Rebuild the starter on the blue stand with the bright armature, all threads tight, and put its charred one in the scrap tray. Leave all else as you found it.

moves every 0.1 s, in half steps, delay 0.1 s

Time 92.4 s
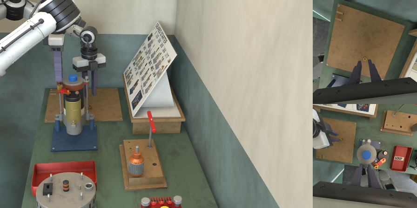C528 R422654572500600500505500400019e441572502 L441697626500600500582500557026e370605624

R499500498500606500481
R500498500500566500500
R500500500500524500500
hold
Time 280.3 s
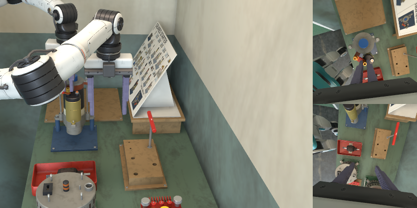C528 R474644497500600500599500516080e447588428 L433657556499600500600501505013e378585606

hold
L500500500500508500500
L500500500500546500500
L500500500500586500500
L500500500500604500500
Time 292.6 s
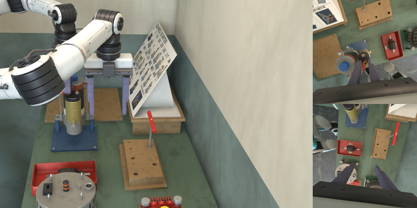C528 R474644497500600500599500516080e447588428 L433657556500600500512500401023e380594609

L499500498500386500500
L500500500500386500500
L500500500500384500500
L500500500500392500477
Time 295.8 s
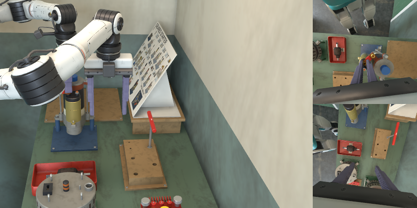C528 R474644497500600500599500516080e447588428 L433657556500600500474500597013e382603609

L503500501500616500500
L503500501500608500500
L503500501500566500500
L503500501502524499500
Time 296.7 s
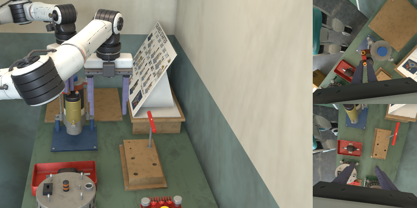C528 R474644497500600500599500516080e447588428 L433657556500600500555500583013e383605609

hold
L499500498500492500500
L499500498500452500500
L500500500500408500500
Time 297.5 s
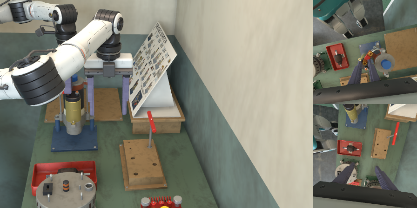C528 R474644497500600500599500516080e447588428 L434657556500600500479500598023e382604609

L500500500500386500500
L500500500500384500500
L500500500500384500500
L500500500500384500500
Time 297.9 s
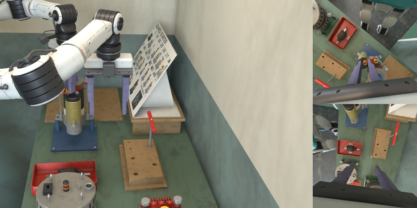C528 R474644497500600500599500516080e447588428 L434657556500600500412500547023e382601609

L500498500499384498500
L500500500499386498500
L500500500500386500500
L500500500500384500500
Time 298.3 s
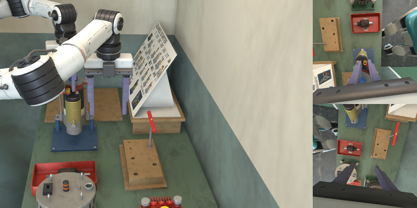C528 R474644497500600500599500516080e447588428 L434657556501600500407501462023e381598609

L500500500500384500500
L498500501500386500500
L500500500500386500500
L500500500500384500500
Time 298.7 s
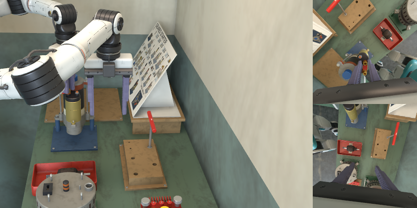C528 R474644497500600500599500516080e447588428 L433657556500600500469500405023e381596609

L499500498500384500500
L500500500500386500500
L500500500500386500500e494476496
L500500500499384498500
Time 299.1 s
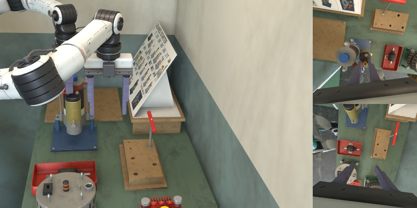C528 R474644497500600500599500516080e447588428 L433657556500600500553500415023e380592608

L500498500500384500500
L500500500500392500477
L500500500500434500500
L500500500500478500500
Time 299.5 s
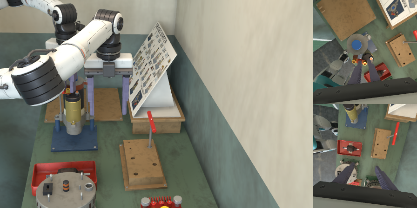C528 R474644497500600500599500516080e447588428 L434657556500600500599500485023e379587607

hold
hold
L500500500500500500500
L500500500500508500500
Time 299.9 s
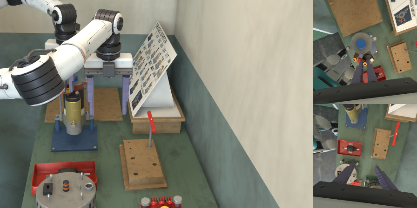C528 R474644497500600500599500516080e447588428 L433657556500600500600500494013e378587607

L500500500500546500500
L500500500500588500500
L500500500500606500500
L500500500500608500500
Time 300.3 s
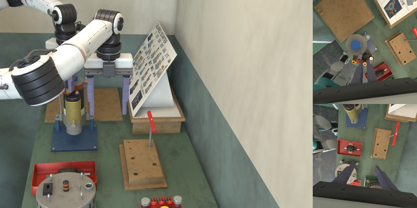C528 R474644497500600500599500516080e447588428 L433657556500600500592500461013e379589608

L500500500500610500500
L500500500500610500500
L500500500500610500500
L500500500500610500500
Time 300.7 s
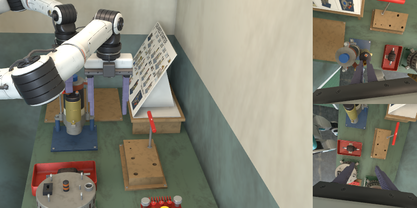C528 R474644497500600500599500516080e447588428 L434657556500600500534500406013e380593608

L500500500500610500500
L500500500500610500500
L499500503500610500500
L499500503500610500500
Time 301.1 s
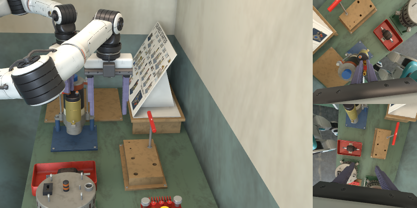C528 R474644497500600500599500516080e447588428 L434657556500600500453500412013e381596609

L501500502500608500500
L501500502500608500500
L501500502500610500500
L501500502502610499500
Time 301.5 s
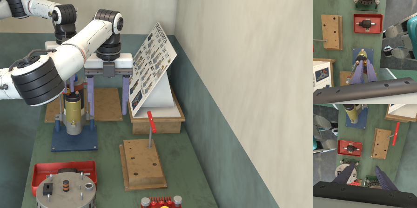C528 R474644497500600500599500516080e447588428 L433657555500600500403500475013e381599609

L501500502502610499500
L501500502500610500500
L501500502500610500500
L501500502503610501500
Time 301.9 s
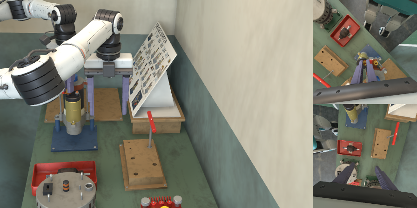C528 R474644497500600500599500516080e447588428 L433657555501600500416501554013e382602609

L503500501503612501500
L503500501500606500500
L500500500500568500500
hold
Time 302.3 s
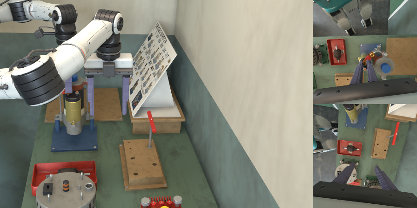C528 R474644497500600500599500516080e447588428 L434657556500600500481500598015e382604609

hold
hold
L500500500500502500510
L500500500500502500508
hold
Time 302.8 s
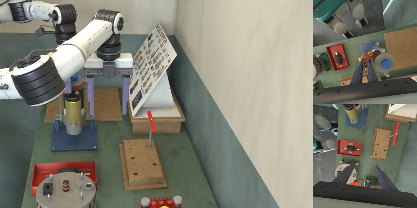C528 R474644497500600500599500516080e447588428 L434657556500600500491500600015e382604609

hold
L500488500
L500466500e498468494
L496454501500486500500e490448497
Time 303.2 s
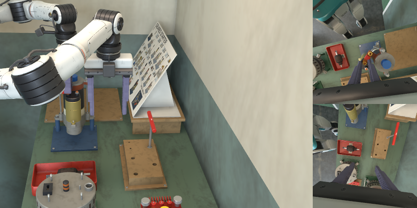C528 R474644497500600500599500516080e447588428 L434656556500600500492500600023e382603609

L491456505500460500500e487452501
L488468509500436500500
L487484510500424500500
L485496510500418500500
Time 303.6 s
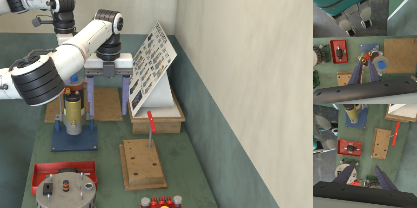C528 R474644497500600500599500516080e447588428 L432648557501600500465500594023e380594609

L483502511500416500500
L483504511500416500500
L485502510498416501500
L485502510498416501500
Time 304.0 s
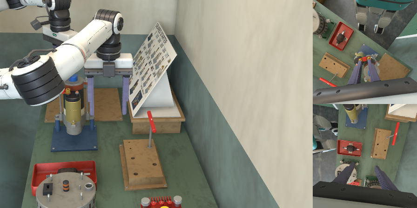C528 R474644497500600500599500516080e447588428 L428647559501600501417500555023e377592612

L485502510501416502500e485482510
L486502508500428500500e486482508
L490500506500448500500
L493502505500470500500
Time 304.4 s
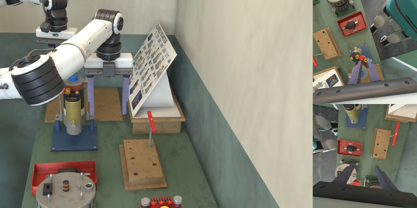C528 R474644497500600500599500516080e447588428 L425648561500600500400500498023e373588615

L498500501500488500500
hold
hold
hold
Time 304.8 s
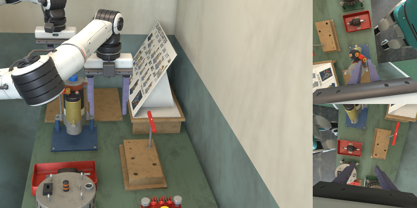C528 R474644497500600500599500516080e447588428 L424648562500600500401500484023e373588615

L502514499500498500500
L502528499
L502534499
L501532502
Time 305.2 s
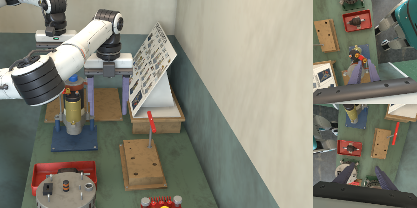C528 R474644497500600500599500516080e447588428 L425652561500600500401500483023e373589616

L500528500498500501500
L500522500
L500512500
L500504500500500500477
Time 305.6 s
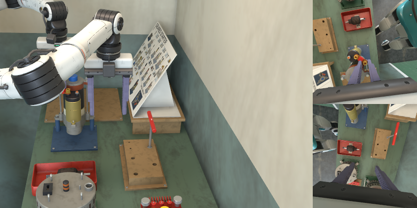C528 R474644497500600500599500516080e447588428 L425657561500600500401500483023e374592616

hold
hold
hold
hold
hold
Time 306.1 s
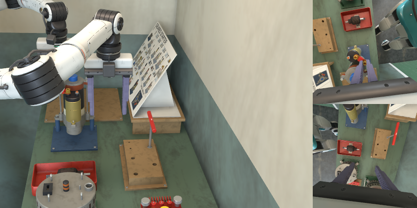C528 R474644497500600500599500516080e447588428 L425657561500600500401500483013e374593617

L500498500500506500500
L500500500500540500500
L500500500500578500500
L502500499500594500500
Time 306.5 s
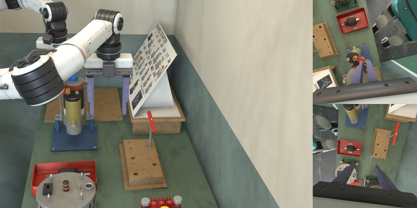C528 R474644497500600500599500516080e447588428 L425657561500600500400500503013e374593617

L502500499500592500500
L502500499500558500500
L502500499500522500500
hold
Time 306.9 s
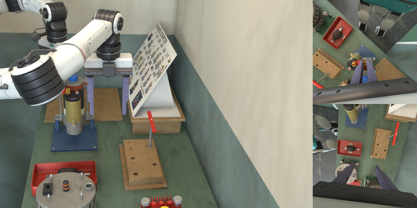C528 R474644497500600500599500516080e447588428 L425657561500600500414500552014e375596617

L502500499500504500500
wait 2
L502500499500502500510
L502500499500502500509
hold
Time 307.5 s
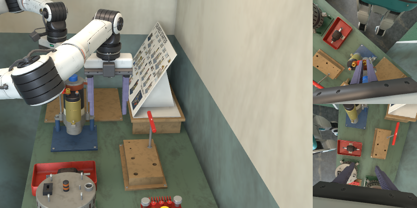C528 R474644497500600500599500516080e447588428 L425657561500600500415500553014e375597617

hold
hold
hold
L500496500
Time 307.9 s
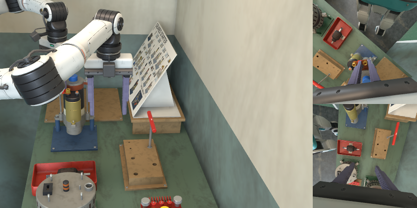C528 R474644497500600500599500516080e447588428 L425657561500600500415500553023e375597617

L498478501
L498456501
L498436505e490462495
L497428514500500500513
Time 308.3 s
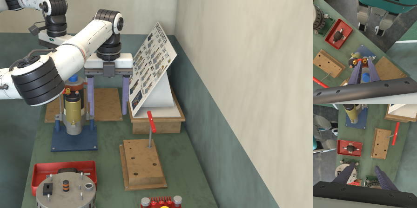C528 R474644497500600500599500516080e447588428 L425651562500600500415500553023e374594617

L491438544
L483456573500500500526
L479470590e446482542
L476476593500498500523e439478541
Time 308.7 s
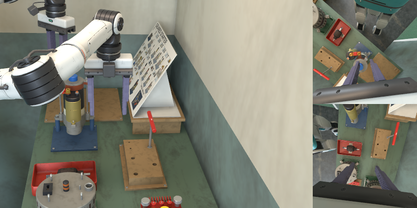C528 R474644497500600500599500516080e447588428 L422639573500600500415500553048e368588620

L476478593e442490539
L478480592501500502512e447498535
L480482592e445486525
L479482585503500501505e450486519
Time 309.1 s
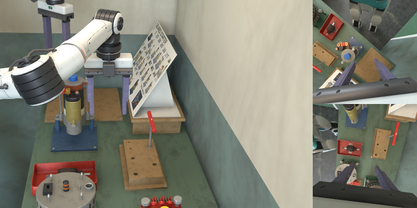C528 R474644497500600500599500516080e447588428 L417634594500600499415500553075e355586629

L483484567e465496516
L489490545500500500500e478500511
L496496523
hold
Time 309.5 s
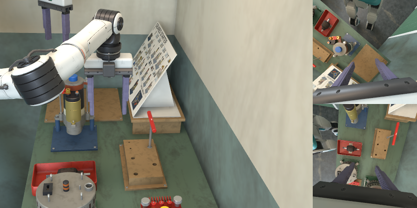C528 R474644497500600500599500516080e447588428 L414631607500600499415501553080e347584633

hold
hold
hold
hold
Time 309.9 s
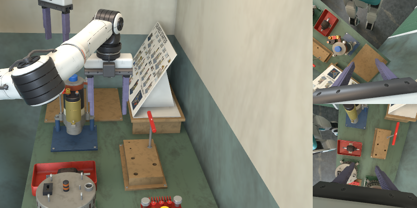C528 R474644497500600500599500516080e447588428 L414631607500600500415500553080e346584633

hold
hold
hold
hold
